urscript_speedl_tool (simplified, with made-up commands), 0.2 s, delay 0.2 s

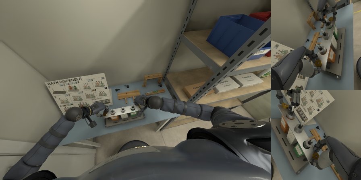R 28 626 290, 1 100 0, -66 0 75, 29, tips 15 25 124, 23 68 125, 6 70 125, -10 40 62, -21 39 57. L -225 625 234, 1 100 0, -57 0 -82, 21, tips 14 -30 125, 24 -68 126, 6 -64 125, -10 -41 63, -21 -40 57. Base. Camera 763, 0 82 57, 100 0 0

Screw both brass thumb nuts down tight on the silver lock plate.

right: speedl(in_tool([0.002, -0.003, -0.003, 0.00, 0.00, 0.27]), a=5)
right: rq_move(202)
right: set_thumb([0.002, 0.042, -0.005])
right: set_index([0.000, -0.006, -0.004])
right: set_middle([-0.001, 0.002, -0.005])
right: set_ring([0.000, 0.005, -0.006])
right: set_little([-0.001, -0.001, -0.006])
left: speedl(in_tool([0.000, 0.000, 0.000, 0.00, 0.00, 0.00]), a=5)
left: rq_move(208)
left: set_thumb([0.000, 0.000, 0.000])
left: set_index([0.000, 0.000, 0.000])
left: set_middle([0.000, 0.000, 0.000])
left: set_ring([0.000, 0.000, 0.005])
left: set_little([0.000, 0.000, 0.000])
set_base([0.000, 0.000, 0.00])
